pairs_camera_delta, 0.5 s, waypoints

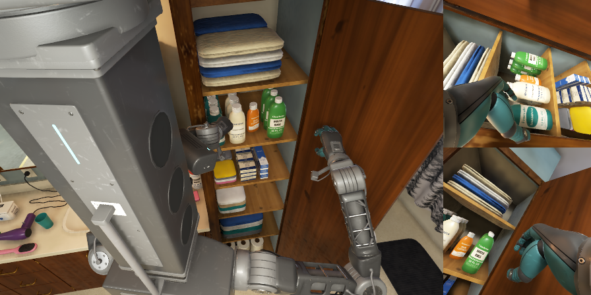R 349 -20 888, 2 -3 100, 4 -100 -3, 41, tips 15 19 125, 21 75 126, 4 75 126, -12 76 122. L -9 -59 1006, -24 16 96, -70 66 -28, 47, tips 15 -4 125, 15 -89 125, 6 -44 74, -10 -40 66. Base. Camera 824, -6 -73 -68

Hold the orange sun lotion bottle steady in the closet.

R: position x=-37 y=-16 z=+94 rotation rx=+10.6 ry=-8.4 rz=-9.0 grip=+1 thumb thumb_x=+0 thumb_y=+0 thumb_z=+0 index index_x=+0 index_y=+0 index_z=+0 middle middle_x=+0 middle_y=+0 middle_z=+0 ring ring_x=+0 ring_y=+0 ring_z=+0 | L: position x=+75 y=+42 z=+80 rotation rx=+16.2 ry=-4.1 rz=+13.5 grip=+1 thumb thumb_x=+1 thumb_y=+0 thumb_z=-1 middle middle_x=+0 middle_y=+0 middle_z=+0 ring ring_x=+0 ring_y=+0 ring_z=+1 | base forward=+1 left=+0 turn_left=+0.0
